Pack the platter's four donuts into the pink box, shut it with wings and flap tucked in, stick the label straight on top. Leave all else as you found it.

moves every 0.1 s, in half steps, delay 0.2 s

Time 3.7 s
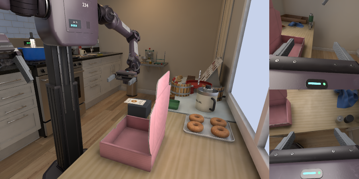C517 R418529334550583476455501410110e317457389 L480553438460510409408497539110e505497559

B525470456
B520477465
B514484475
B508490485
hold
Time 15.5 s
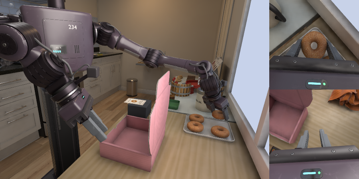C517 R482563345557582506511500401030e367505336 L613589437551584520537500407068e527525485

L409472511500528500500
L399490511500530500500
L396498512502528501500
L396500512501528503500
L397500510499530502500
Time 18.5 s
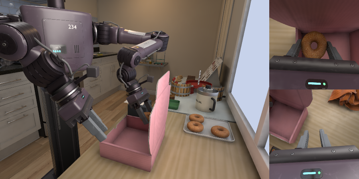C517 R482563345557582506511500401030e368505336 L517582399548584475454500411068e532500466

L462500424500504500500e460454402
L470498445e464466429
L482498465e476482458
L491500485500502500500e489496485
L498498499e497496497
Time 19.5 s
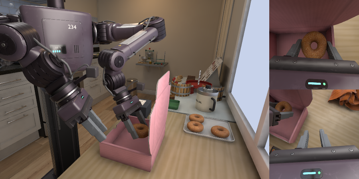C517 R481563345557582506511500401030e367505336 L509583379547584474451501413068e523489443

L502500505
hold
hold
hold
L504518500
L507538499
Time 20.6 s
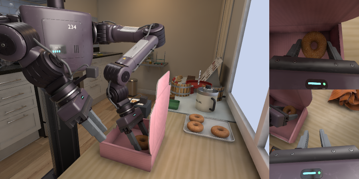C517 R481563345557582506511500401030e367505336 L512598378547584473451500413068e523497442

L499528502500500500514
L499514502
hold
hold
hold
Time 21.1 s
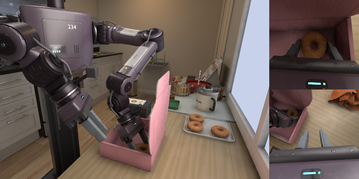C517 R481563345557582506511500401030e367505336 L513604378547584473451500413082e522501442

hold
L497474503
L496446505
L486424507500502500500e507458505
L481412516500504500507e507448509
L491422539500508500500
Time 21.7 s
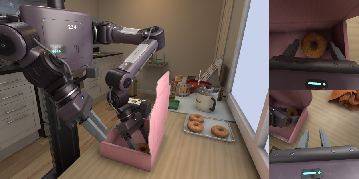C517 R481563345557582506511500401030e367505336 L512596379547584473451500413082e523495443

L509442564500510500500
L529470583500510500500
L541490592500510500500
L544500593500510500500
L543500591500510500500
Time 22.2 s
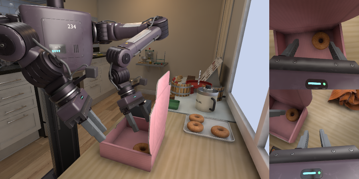C517 R481563345557582506511500401030e367505336 L514581394544584469443500418089e532487464

L542500593500512500500
L543498591500512500500
L543498586500510500500
L543500580500510500500
L552500575500512500500
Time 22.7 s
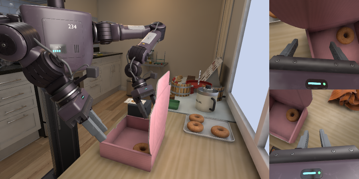C517 R482563345557582506511500401030e367505336 L527581421540584464434499425089e528492511

L567498570501512498500
L582498554501512498500
L591500532500512500500
L595502504500512500500
L594502482501512498500
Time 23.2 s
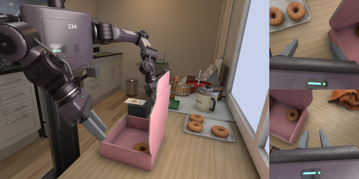C517 R481563345557582506511500401030e368505336 L544581437537584460427499431089e509499537

L590502463501512498500
L586502453500510500500
L581502449500510500500
L580502446501510498500
L580502446501510498500
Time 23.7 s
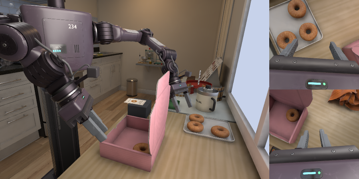C517 R482563345557582506511500401030e368505336 L570582429532584456420499440089e522494522

L580502446500512500500
L582504462500514500500
L585504481499514497500
L571502501499514497500
L549502513500512500500
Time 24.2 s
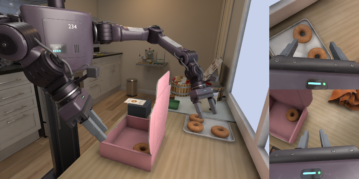C517 R482563345557582506511500401030e368505336 L594584416526584453413499450089e532493500

L525500512
hold
hold
L497496501
hold
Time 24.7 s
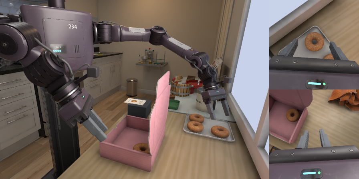C517 R482563345557582506511500401030e367505336 L604585418523584451410499457089e533494496

hold
L496496500
hold
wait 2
L498516495
L501536487501500498500
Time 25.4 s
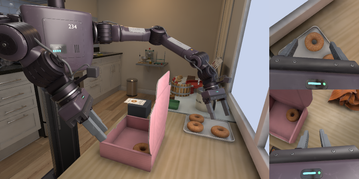C517 R482563345557582506511500401030e367505336 L604584418523584451410499456089e533494496

L502550484
L500552483
L498548488
L498538495498500499495
L499532497
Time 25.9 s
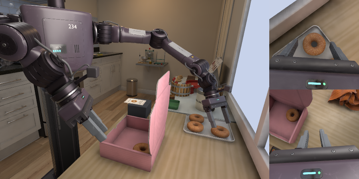C517 R482563345557582506511500401030e367505336 L605596414523584452410500456089e533501487

L499526497
L498514499
hold
hold
L497498501502500501483
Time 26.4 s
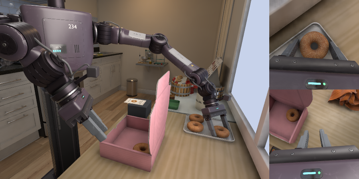C517 R482563345557582506511500401030e367505336 L605604413523584451410500457084e533505484

hold
L496498500500500500500
hold
hold
L496490500
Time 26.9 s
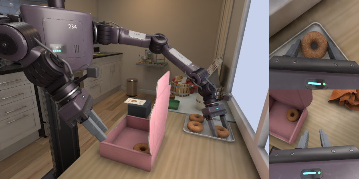C517 R482563345557582506511500401030e368505336 L605604413523584451410500456069e533505484

L496480500
L498466499
L497460501
L496472500
hold
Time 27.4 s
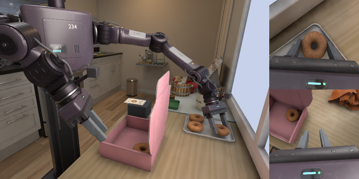C517 R482563345557582506511500401030e367505336 L605599413523584451410500456067e533501486

hold
hold
hold
L496492500
L497470501500498500500
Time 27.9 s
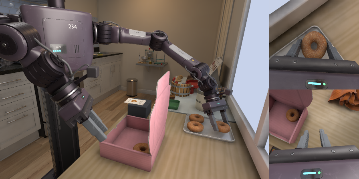C517 R482563345557582506511500401030e367505336 L605597413523584451410500456067e533501487

L494444504500494500500
L474428511500490500500
L452428524500486500500
L427452535500482500500
L412478542500482500500
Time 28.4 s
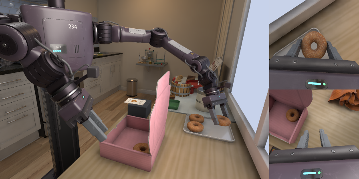C517 R482563345557582506511500401030e367505336 L601585415526584453413500451067e532494499

L404494545500482500500
L402498545500484500500
L402498545500484500500
L402498545500482500500
L402500545500482500500
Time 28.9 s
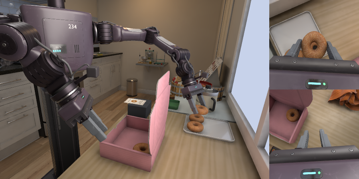C517 R482563345557582506511500401030e368505336 L577581426534584458422500437067e522495522

L403500543500484500500
L401498542499484502500
L402498534499482502500e471506529
L403500511502482501500e501506496
L408500482500482500500
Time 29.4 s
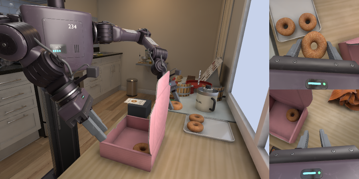C517 R482563345557582506511500401030e368505336 L547581439541584465436500423067e512496535

L426500453500482500500
L445502433502484501500
L456504422502486501500
L457504418500484500500
L456502417500482500500
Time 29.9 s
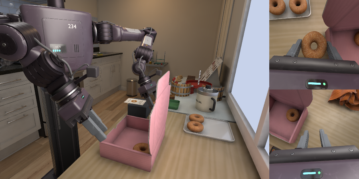C517 R482563345557582506511500401030e368505336 L529582425546584473449500414067e530493507

L453500414500482500500e503488311
L457500420500484500500e483474334
L469500438500488500500e475472380
L480500464500492500500e478478426
L490498487e489486470
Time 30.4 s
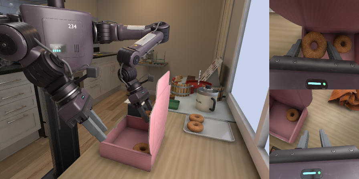C517 R481563345557582506511500401030e368505336 L519583405550584479461500408067e531489462

Le498498495
hold
L499500502
hold
L500508500
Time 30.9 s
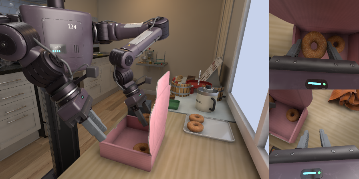C517 R481563345557582506511500401030e367505336 L518583402550584480463500407067e530487458

L504524500
L509544499498500499500
L512560496
L512564496
L508552497
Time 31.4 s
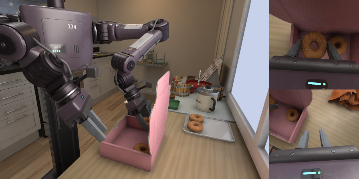C517 R481563345557582506511500401030e368505336 L520592401550584480463500407067e530493457

L502540501
L499532502
L497522501500500500514e497508490
Le499500491
L499500502
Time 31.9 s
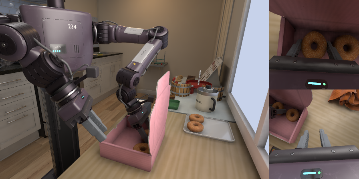C517 R481563345557582506511500401030e367504336 L521603400550584480463500407067e529499455

hold
hold
hold
hold
hold
L499474502
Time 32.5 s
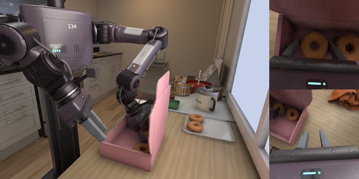C517 R481563345557582506511500401030e367505336 L521604400550584480463500407081e529498455

L497448503
L486426507499498502500
L481414516499496502507e502452505
L491422537500494500500e501436513
L508440561501492498500e509448542
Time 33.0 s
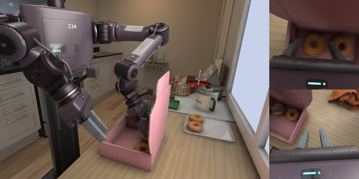C517 R481563345557582506511500401030e368505336 L519589402550584480464499407081e530490458

L526466580500492500500e518474578
L542490588500494500500e519492603
L548500590500494500500e515514624
L550500591502492501500
L550500589502492501500e486534652
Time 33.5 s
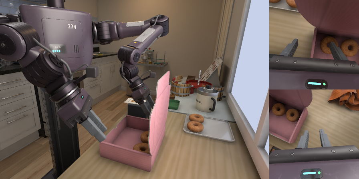C517 R481563345557582506511500401030e368505336 L527581423551584483470499405088e533484482

L553500582500490500500e470542650
L567500568500482500500e466532611
L581500550499474502500
L588502529499470502500
L587504514501466503500
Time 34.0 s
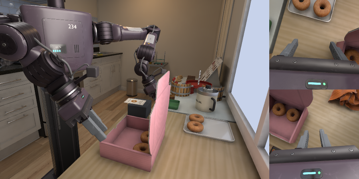C517 R481563345557582506511500401030e368505336 L544581443552585491485499401088e526492516

L584504506501466503500
L582502505499466502500
L580502504499466502500
L581500502499466502500e520484439
L579502502502466501500e519490432
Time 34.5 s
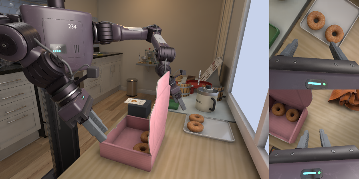C517 R482563345557582506511500401030e368505336 L571583446549587509521499402088e529491508

L573502501500470500500e516498440
L553504502499476502500
L536504502500484500500
L516502502
L502498501500498500500
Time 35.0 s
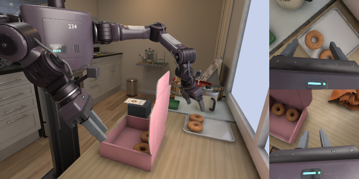C517 R482563345557582506511500401030e368505336 L587585446544587520542500409088e533490494

hold
hold
L497498501
hold
L499508502
L503526503
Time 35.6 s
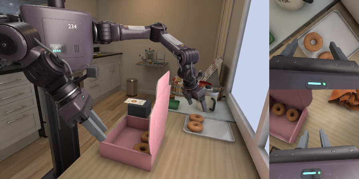C517 R482563345557582506511500401030e367505336 L587585446544588520543500410088e533490494

L507542505
L506552507
L504552506
L503544503
L501536503500500500495
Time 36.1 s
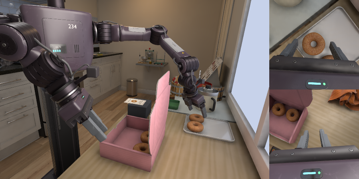C517 R482563345557582506511500401030e368505336 L589598447544588521543500410088e533495490

L499530502
L499520502
L499508502
hold
hold
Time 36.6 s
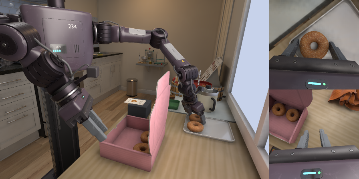C517 R481563345557582506511500401030e368505336 L590604448544588521543500410083e534498487

L497498501501500498483
hold
L497500501500500500500
hold
L497494501
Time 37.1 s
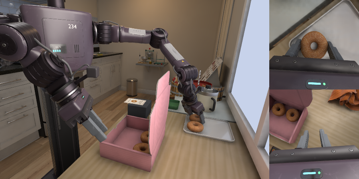C517 R482563345557582506511500401030e368505336 L590604448544587521543500410068e534498487

L497488501
L499474502
L497460501
L496464500e502482501
L498480499
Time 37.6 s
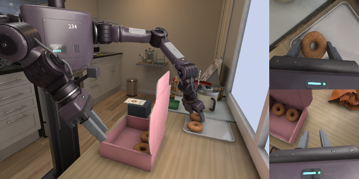C517 R482563345557582506511500401030e368505336 L590599448544587521543500409067e533496490

hold
hold
hold
hold
hold
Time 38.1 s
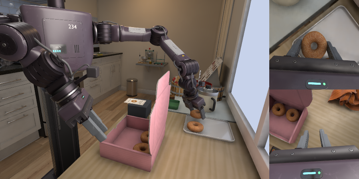C517 R482563345557582506511500401030e368505336 L590597448544587521543500409067e533494490

L496472500500504500500
L494446500500508500500
L477430497500516500500
L457430495500526500500
L437452492500532500500
L423478493500534500500
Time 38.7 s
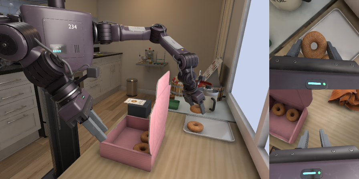C517 R482563345557582506511500401030e367505336 L587586447546587516534500406067e532490500

L416494490500534500500
L412498488500534500500
L408498487500536500500
L404498487500536500500
L401498484500534500500
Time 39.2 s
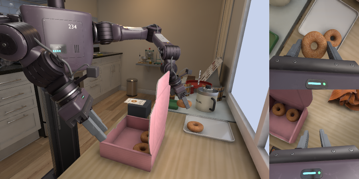C517 R482563345557582506511500401030e368505336 L562581443549587498497500400067e527492514

L399498479500532500500
L401500469500526500500
L404500455500522500500
L411500443500518500500
L417502432499514502500e534482373
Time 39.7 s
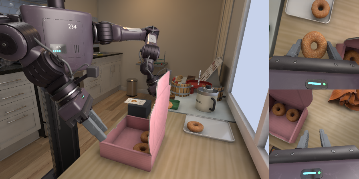C517 R482563345557582506511500401030e368505336 L535581435547587485469500405067e528492510

L425502424499512502500e525476353
L430500422500510500500e507480348
L428500421500508500500e488474347
L431500420500508500500e471468352
L431500419500508500500e455464361
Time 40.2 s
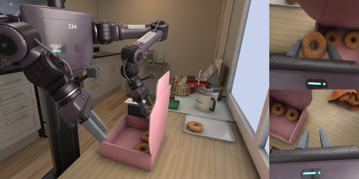C517 R482563345557582506511500401030e368505336 L517582416544587480460500408067e533486471

L433500421500508500500e447476380
L434500424500510500500e442480397
L437500427500508500500e444486415
L450500441500506500500e459498442
L464500460499506502500
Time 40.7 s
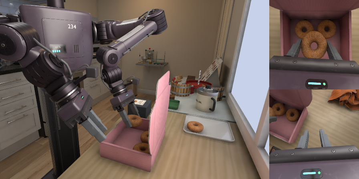C517 R481563345557582506511500401030e368505336 L498583391543587477452500412067e519480438

L483500483
L496498499
hold
hold
hold
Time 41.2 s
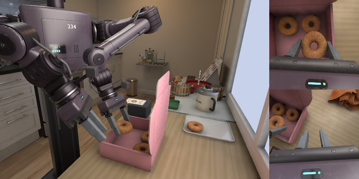C517 R481563345557582506511500401030e368505336 L493583386542588476450500413067e515480434

hold
hold
L501500503
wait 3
L499518502
L501540503
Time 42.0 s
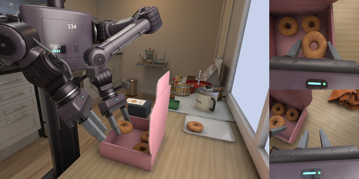C517 R481563345557582506511500401030e368505336 L493583386542587476450500413067e515480434

L499556504
L499562504
L499556502
L501544503
L499534504e493518491
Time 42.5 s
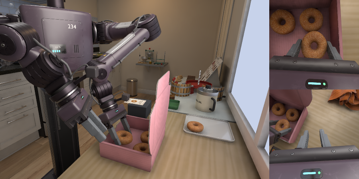C517 R481563345557582506511500401030e368505336 L493599386542587476450500413067e514490431

L499528504500500500515
L499514502
hold
hold
hold
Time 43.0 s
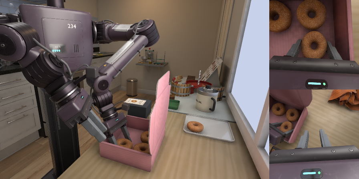C517 R481563345557582506511500401030e367505336 L493604386542587476450500413081e513494430

hold
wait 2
L499474502
L499446502
L501420503500502500500
L505408509500504500507
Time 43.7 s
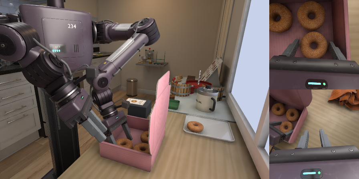C517 R481563345557582506511500401030e367505336 L493598386542587476450500413082e514490431

L526422528500508500500
L547446549500512500500e545450576
L564474567500514500500e553468599
L568492573500514500500e562502624
L569498575500514500500e559524647
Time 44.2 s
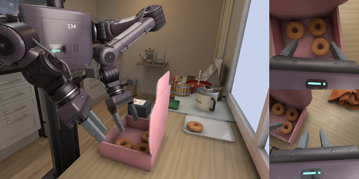C517 R481563345557582506511500401030e368505336 L504581397539587471441500419089e524476449

L571500576500514500500e542522659
L569500575500514500500e520518670
L568498573500514500500e498524676
L568498573500514500500
L566500572500514500500
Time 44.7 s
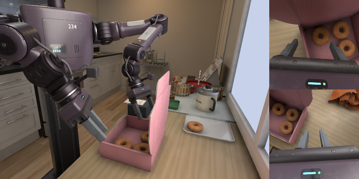C517 R482563345557582506511500401030e367505336 L522581416535588467432500427089e532482495

L563500568500514500500
L563500568500514500500
L571500565501514498500e431546591
L579500560501516498500e451510552
L585502530501518498500e491488511
